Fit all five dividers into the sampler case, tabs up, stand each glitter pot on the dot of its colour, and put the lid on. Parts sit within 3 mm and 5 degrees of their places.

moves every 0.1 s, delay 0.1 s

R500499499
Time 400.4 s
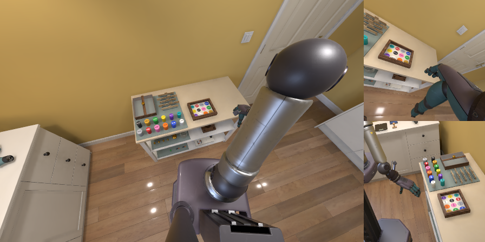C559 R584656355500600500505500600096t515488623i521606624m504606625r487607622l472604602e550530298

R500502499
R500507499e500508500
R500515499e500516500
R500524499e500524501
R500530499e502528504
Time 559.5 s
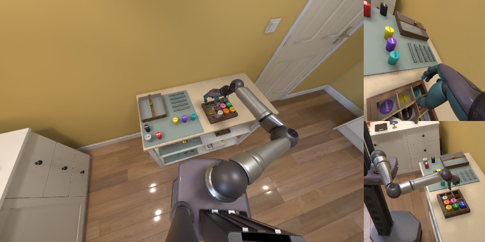C559 R548671396499600501413499550049t515515624i523578625m506579625r490540566l479539560e612622305

R438500468e496492509
R438499468e493489514
R439499468500500500500e491488517
R439499468e487490521
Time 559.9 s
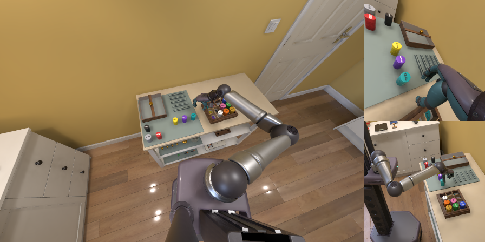C559 R527671385500600500414500551049t515515624i523578625m506579625r490540566l479539560e611619307

R443501470500501500500e486490522
R450503474e484495522
R463507480
R478510488500500500500
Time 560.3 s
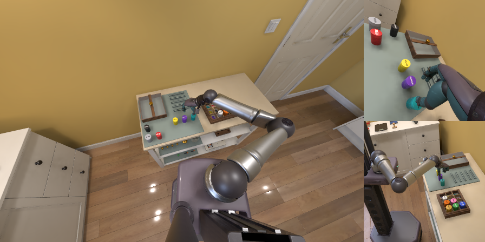C559 R508672376500600500414500551049t515515624i523578625m506579625r490540566l479539560e606615314

R491511494
R497510497
R500506498
R500504499
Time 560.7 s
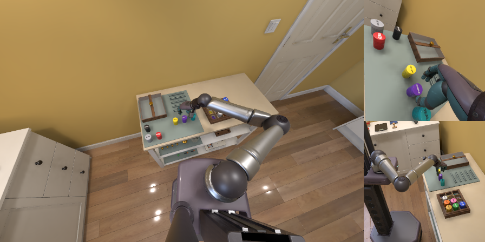C559 R502675373500600500414500551049t515515624i523578625m506579625r490540566l479539560e604616317

hold
hold
hold
hold
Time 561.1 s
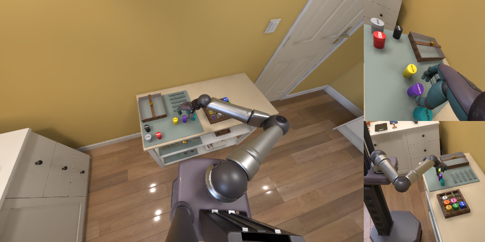C559 R502677373500600500414500551049t515515624i523578625m506579625r490540566l479539560e604617317

hold
hold
R501499499
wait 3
R501508498
R501516497t500505500i500495500m500495500e500512498
R501522497
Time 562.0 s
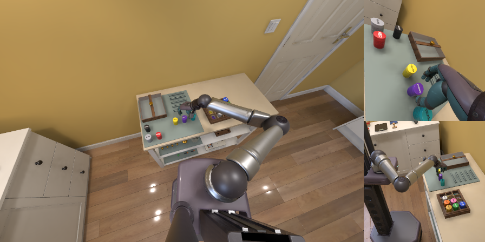C559 R503677373500600500414500551049t515515624i523578625m506579625r490540566l479539560e604617317

R500521498t500505500i500495500m500495500
R500515499t500504500i500495500m500496500
Rt500504500i500495500m500496500
Rt500504500i500495500m500496500
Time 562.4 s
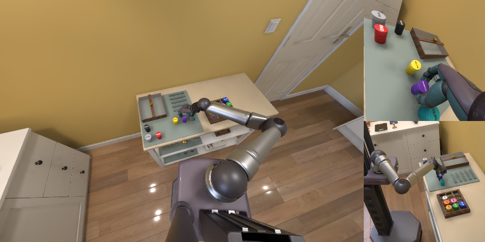C559 R503684372500600500414500551037t515520625i523572625m506573625r490540566l479539560e604621316

Rt500504500i500495500m500496500
Rt500500499i501500500m500496500
Rt500502499i500498499m501500500
Rt502519495i499490497m500493497r500500498l500500499
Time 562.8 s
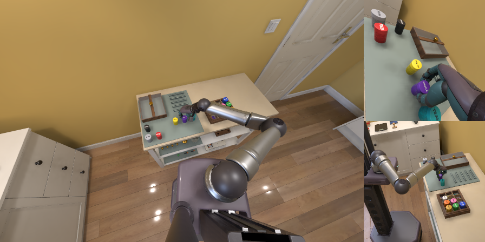C559 R503684372500600500414500551031t515522625i524569626m506569625r490540566l479539560e604621316

Rt503534489i498483495m499487494r500500497l501500497
R500493499t504537486i497481494m499484493
R500482499r500500497l501501497
R501467499t504532488i497482494m500485494r500500497e502485500
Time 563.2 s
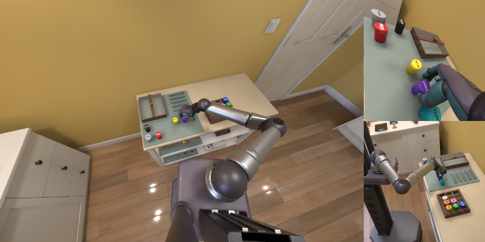C559 R503684372500600500414500551027t514525624i524568625m506568624r490540564l479539557e604621316

R502453499t504529490i498483495m500487495l500500498e505477498
R514452500r500500497l500500498e509479491
R533461503l500500498e518484478
R551476506500499500500t504531489m499486495r500501497l500501498e524497466
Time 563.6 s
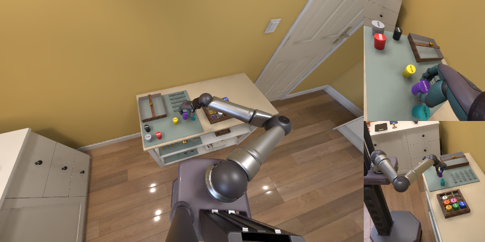C559 R504671372500600500414500551028t515525624i524568625m506568624r490540560l479540554e605614316

R563488507l500501498e525506460
R568495508t504530489r500501498l500501498e523509459
R569499508500499500500t504529490m500487495r500501498e521511459
R569499508500498500500l500501499e516511464
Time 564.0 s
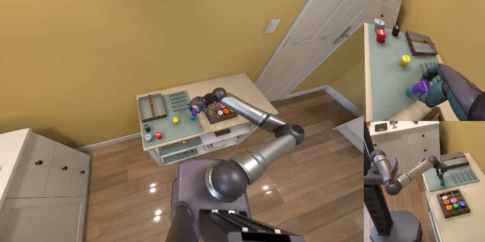C559 R523666374500600500414500551027t515525624i524568625m505568624r490541557l478541552e613615303

R569499507e513511467
R565499507t503529490r500502499e510510472
R559499506e507506479
R545501504e504505486
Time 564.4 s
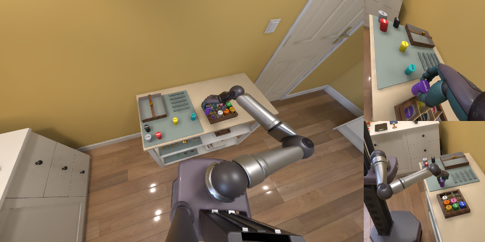C559 R546665377500600500413500549027t515525624i524568625m505568624r490542556l478542551e618618292

R529504503
R515507501500499500500
R506507500
R502505500
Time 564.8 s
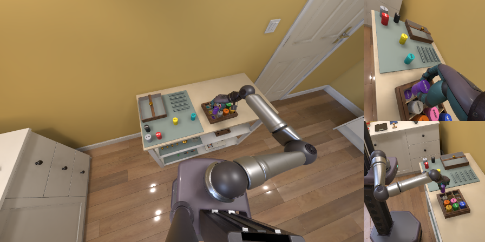C559 R558667379499600500413499549027t515525624i524568625m505568624r490543556l478542551e619620287

R500503499500500499500
R499502499
hold
hold
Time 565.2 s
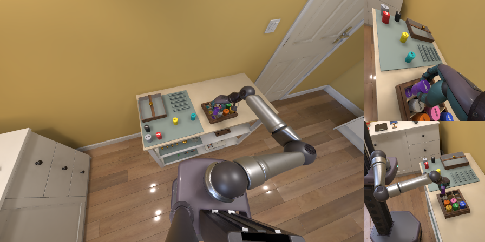C559 R559668379500600500413500548027t515525624i524568625m505568624r490543556l478542551e619621287

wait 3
R499499499
hold
hold
R499510499499500501500
R499522499499500502500
R500533499e497520499
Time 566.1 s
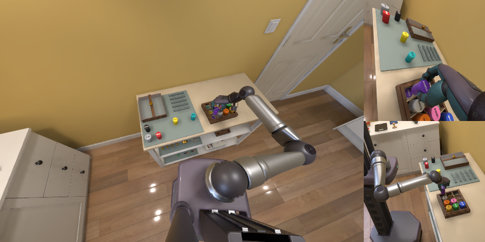C559 R559669379500600500413500548027t515525624i524568625m505568624r490543556l478542551e619621288

R500537499e496522499
R500532499e496519500
R499525499e497514500
R499514499500500500500
